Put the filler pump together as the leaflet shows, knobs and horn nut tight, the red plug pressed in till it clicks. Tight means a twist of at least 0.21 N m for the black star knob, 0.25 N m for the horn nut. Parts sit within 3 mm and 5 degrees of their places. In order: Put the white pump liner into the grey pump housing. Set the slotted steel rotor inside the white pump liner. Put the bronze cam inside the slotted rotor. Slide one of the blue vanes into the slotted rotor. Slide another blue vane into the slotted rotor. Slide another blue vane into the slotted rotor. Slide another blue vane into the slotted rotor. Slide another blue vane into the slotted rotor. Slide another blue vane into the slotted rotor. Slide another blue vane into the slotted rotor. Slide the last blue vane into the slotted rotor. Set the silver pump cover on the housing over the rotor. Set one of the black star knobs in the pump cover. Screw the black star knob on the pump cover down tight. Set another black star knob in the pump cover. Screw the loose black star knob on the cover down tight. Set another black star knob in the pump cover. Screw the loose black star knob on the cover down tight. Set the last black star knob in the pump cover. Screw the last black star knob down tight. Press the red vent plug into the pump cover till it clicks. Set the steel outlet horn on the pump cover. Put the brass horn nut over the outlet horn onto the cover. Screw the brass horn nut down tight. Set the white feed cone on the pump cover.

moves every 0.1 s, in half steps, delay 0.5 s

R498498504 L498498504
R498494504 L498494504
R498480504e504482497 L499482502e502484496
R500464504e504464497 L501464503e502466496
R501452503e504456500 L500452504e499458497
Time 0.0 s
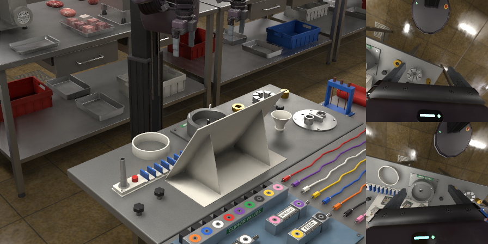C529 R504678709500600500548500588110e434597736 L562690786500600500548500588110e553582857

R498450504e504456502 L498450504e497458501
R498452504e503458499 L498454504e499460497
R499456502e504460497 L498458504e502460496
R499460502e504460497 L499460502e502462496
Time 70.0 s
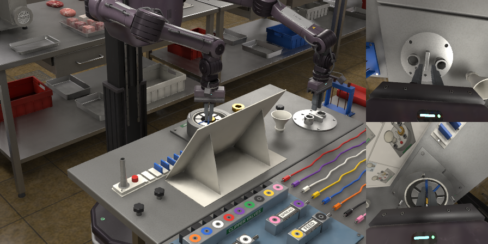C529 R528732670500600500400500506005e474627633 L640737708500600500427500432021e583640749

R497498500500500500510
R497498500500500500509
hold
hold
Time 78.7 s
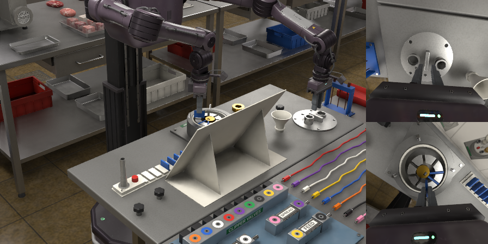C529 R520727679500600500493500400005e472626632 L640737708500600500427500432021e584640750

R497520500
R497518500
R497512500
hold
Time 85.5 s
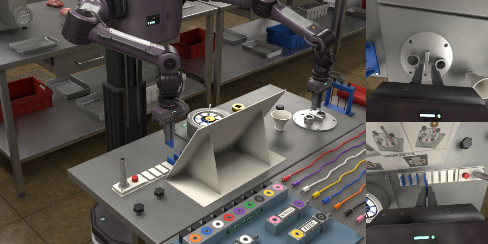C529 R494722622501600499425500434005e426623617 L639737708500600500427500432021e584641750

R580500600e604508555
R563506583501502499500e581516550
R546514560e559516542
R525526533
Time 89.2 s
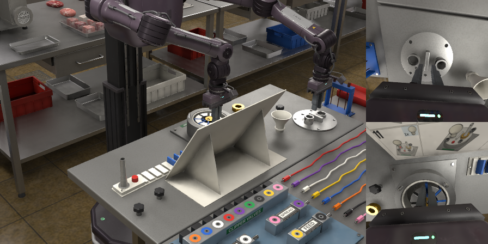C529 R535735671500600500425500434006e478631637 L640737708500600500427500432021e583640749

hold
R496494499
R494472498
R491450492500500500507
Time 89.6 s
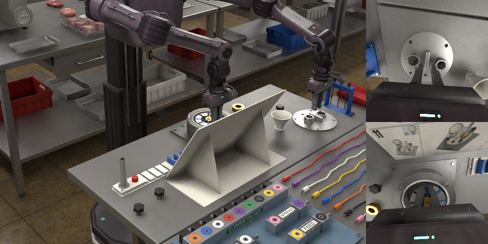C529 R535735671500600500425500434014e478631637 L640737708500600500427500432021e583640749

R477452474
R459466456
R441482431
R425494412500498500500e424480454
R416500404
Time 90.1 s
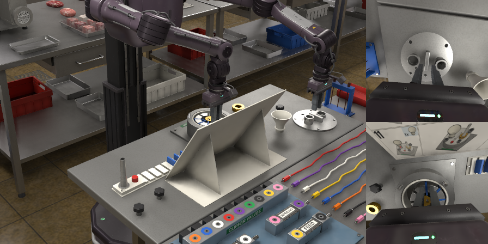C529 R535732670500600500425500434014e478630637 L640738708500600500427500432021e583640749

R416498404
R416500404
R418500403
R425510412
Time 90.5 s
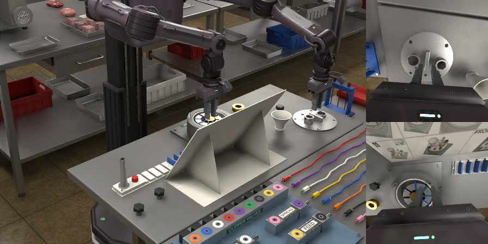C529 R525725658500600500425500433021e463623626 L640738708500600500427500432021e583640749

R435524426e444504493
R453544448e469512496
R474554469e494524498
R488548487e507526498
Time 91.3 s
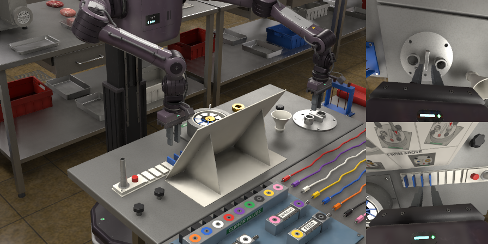C529 R495730622500600500426500433021e431622617 L639737708500600500427500432021e584641750

hold
hold
hold
hold
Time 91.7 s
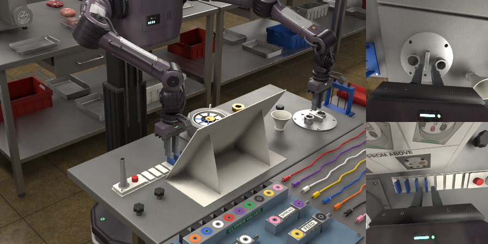C529 R494738620500600500426500433021e432626617 L640738707500600500427500432021e584640750

R500500503
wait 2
R497498500
hold
R497506500
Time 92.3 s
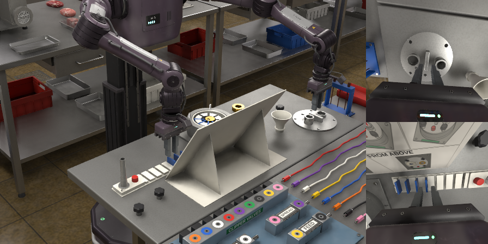C529 R494738621500600500426500433021e433626617 L640737707500600500427500432021e584640750

R497518500e506524500
R497526500500498500500e504530501
R496530502
R499522501
R499510501
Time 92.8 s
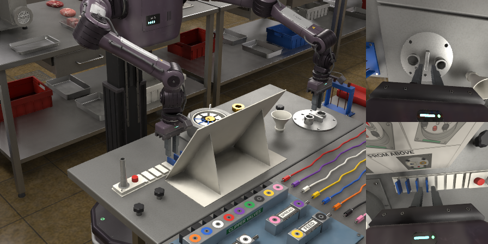C529 R494738621500600500426500433021e433626617 L640737708500600500427500432021e584640750

hold
hold
R497498500499500499479
hold
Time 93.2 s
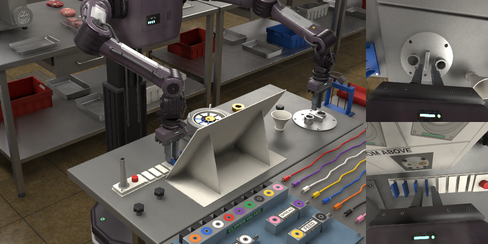C529 R494745621500600500426500432021e434631617 L640737707500600500427500432021e584640750

hold
hold
hold
hold
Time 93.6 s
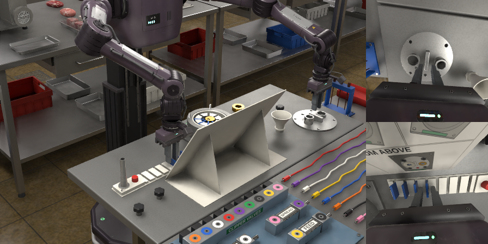C529 R494745621500600499426500432021e433632617 L640737708500600500427500432021e584640750

hold
hold
R497472500
R499440504
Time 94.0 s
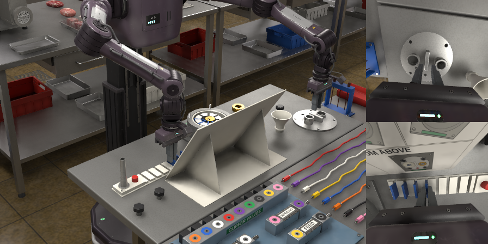C529 R494745621500600499426500432005e433632617 L640737708500600500427500432021e584640750

R508408515501496499500
R520390529500490500500
R539408553500480503500
R561442578501470501500e576468511
R580472597500462500500
R590490609500458500500
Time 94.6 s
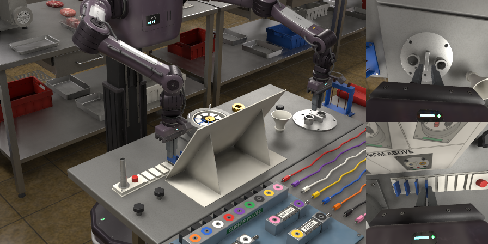C529 R494736621501600499427500432005e430626617 L640737707500600500427500432021e584640750

R590500615500456500500
R589500614500458500500
R583500611500458500500
R579500604501460499500e601498570
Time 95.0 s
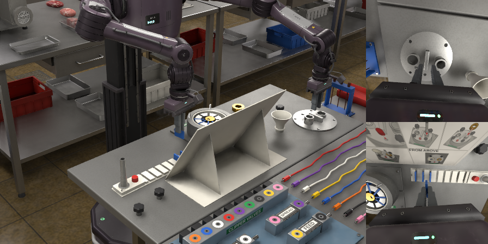C529 R503720632500600500437500422005e437619618 L639737708500600500427500432021e584640750

R566504585501468499500e580500566
R546512560500476497500e555512549
R525526533500486497500
R508536512
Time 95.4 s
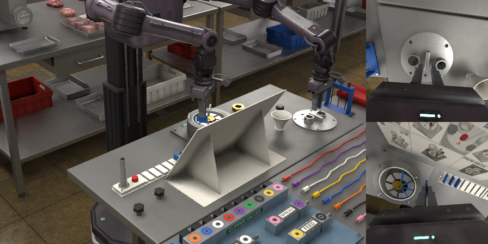C529 R526719660499600499470499405005e469620630 L640738708500600500427500432021e584640750

R499530504
R497518500500500500500
R497508500
hold
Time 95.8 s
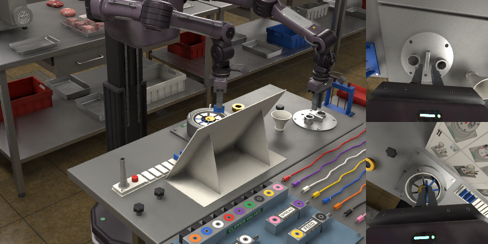C529 R539720676500600499491499400005e481620640 L640737708500600500427500431021e584640750

hold
hold
hold
hold
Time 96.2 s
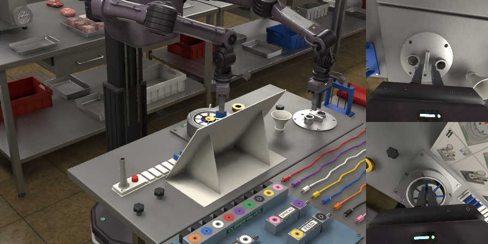C529 R541727677500600499493499400005e484625643 L640737707500600500427500432021e584640750

hold
R494498500
hold
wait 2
R497502500
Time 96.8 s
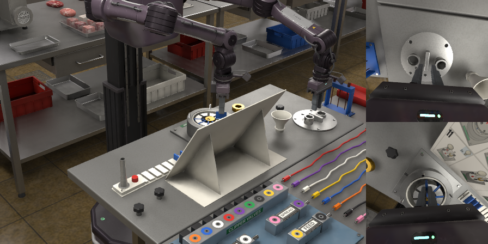C529 R541727677500600499493499400005e484625643 L640737708500600500427500432021e584640750

R497506500
R497512500
R497516500
R497520500
R497520500
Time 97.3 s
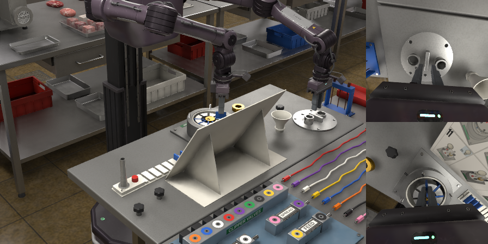C529 R540727677500600499493499400005e484625643 L640737708500600500427500432021e584640750

R497518500
R496516499501500499500
hold
hold
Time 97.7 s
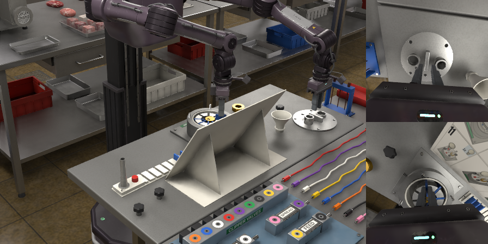C529 R540731677500600499493499400005e484626643 L640737708500600500427500432021e584640750

R497498500
hold
R497498500500500500510
R497498500500500500509
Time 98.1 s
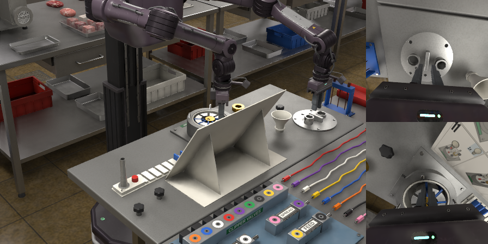C529 R540735677500600500493500400005e484629643 L640738708500600500427500432021e584640750

hold
hold
hold
hold
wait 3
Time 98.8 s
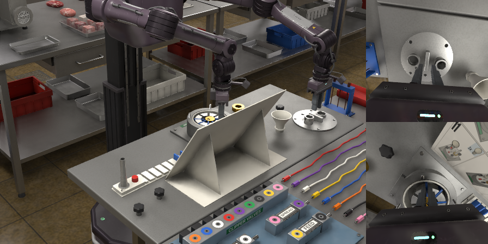C529 R540735677500600500493500400005e485629643 L640737708500600500427500432021e584640750

hold
hold
R496500502
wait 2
R497498500
R497494500
R494472498
R490452491500504500507
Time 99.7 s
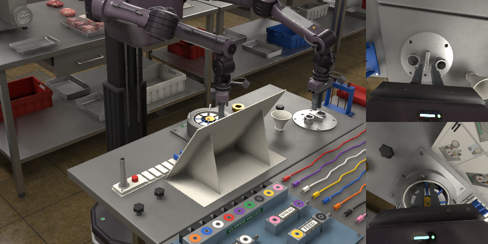C529 R540735678500600500493500400014e485629643 L640737708500600500427500432021e584640750

R476452473500512500500
R460466454500520500500
R440482428500530500500
R428494409500538500500
R419500401500542500500
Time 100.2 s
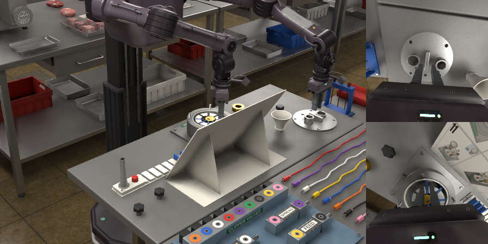C529 R540731677500600500493500400014e484628643 L640738708500600500427500432021e584640750

R416500399500542500500e409494452
R416498399500542500500
R419500401500542500500
R425512410500540500500
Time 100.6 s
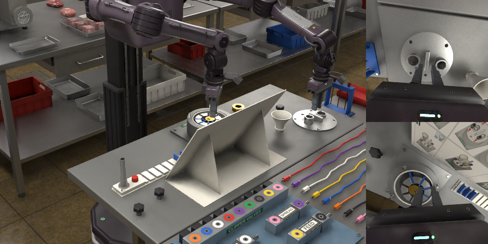C529 R530725665500600500474500403021e474623633 L640738708500600500427500432021e584640750

R437524423500534500500
R454542446500522500500
R471556466499514501500
R486548485
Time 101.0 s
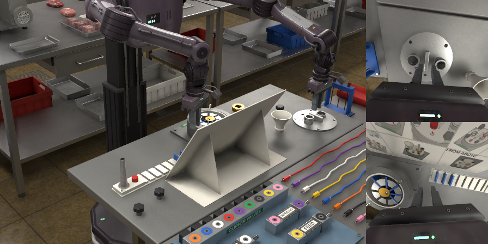C529 R512725642501600500444500417021e452622621 L640737707500600500427500432021e584640750

R497532497
R499514501
R497502503
hold
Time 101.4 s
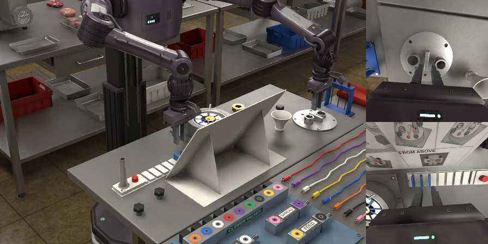C529 R500732627501600500427500432021e436625618 L639737707500600500427500432021e584640750

hold
R497512500501502499500e513502501
R499526501e511510502
R499528501
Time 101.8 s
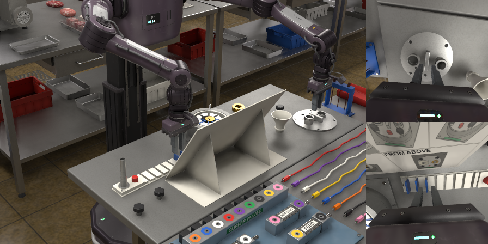C529 R499738626500600500426500433021e437629618 L640738708500600500427500432021e584640750

R497526500
R497516500
hold
hold
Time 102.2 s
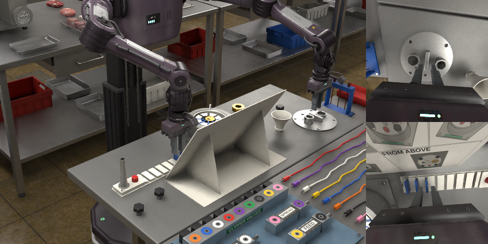C529 R499740626500600500425500433021e437629618 L640737708500600500427500432021e584640750

R496500502500500500479
hold
hold
hold
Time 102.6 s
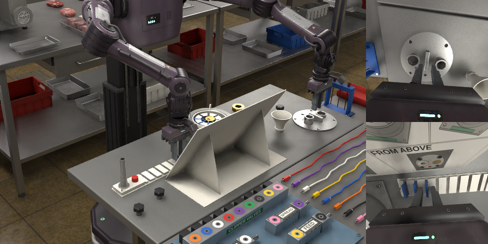C529 R500745626500600500425500433021e438632618 L640737708500600500427500432021e584640750

hold
hold
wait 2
R497470500
R499440501
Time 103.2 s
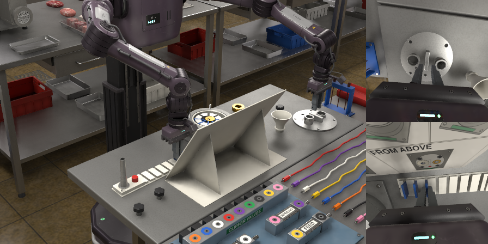C529 R499745626500600500425500433006e439633618 L640737708500600500427500432021e584640750

R502412513
R508400531
R516426557e524466506
R528464583
R537486603
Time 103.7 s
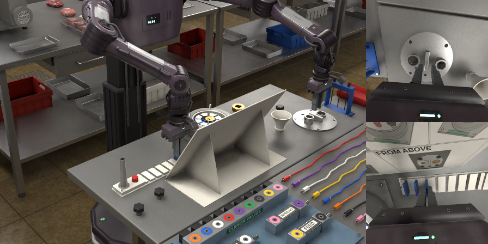C529 R500741626501600500425500433005e438631618 L640738707500600500427500432021e584640750

R541496617500502500500
R543500621
R540500621e596514537
R540500618e595508544
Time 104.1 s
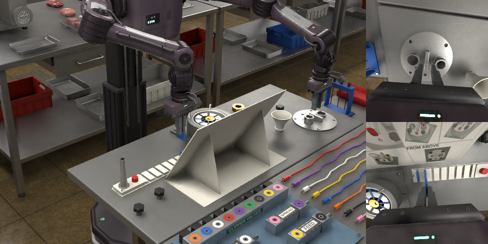C529 R504723638501600500425500433005e439622618 L639737708500600500427500432021e584640750

R536500610
R530502590e572508548
R521506564e557492545
R511514536e533496526
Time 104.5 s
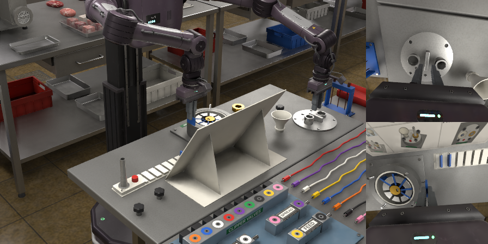C529 R512723661500600500425500434005e453624622 L640738708500600500427500432021e584640750

R502518515e516508515
R497514503
R496510499
hold
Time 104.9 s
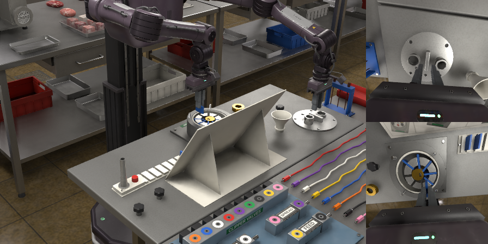C529 R521724683500600500425500434005e473626632 L640738708500600500427500432021e584640750

hold
hold
R497502500500498500500
R497508500
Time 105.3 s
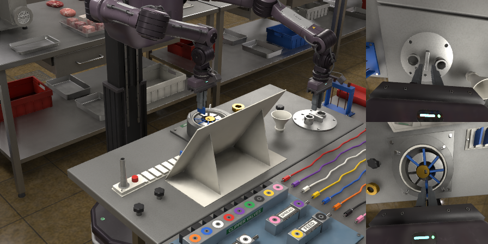C529 R522727686500600500425500434005e477626636 L640737707500600500427500432021e584640750

R497512500
R497514500
R497518500
R497522500
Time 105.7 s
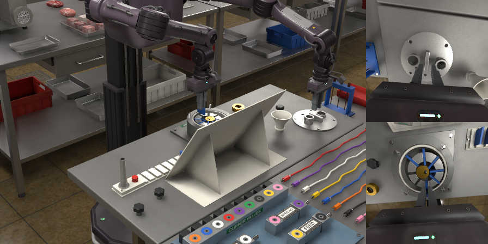C529 R522727686500600500425500434005e477627636 L640737708500600500427500432021e584640750

R497520500
R497514500
R497508500
hold
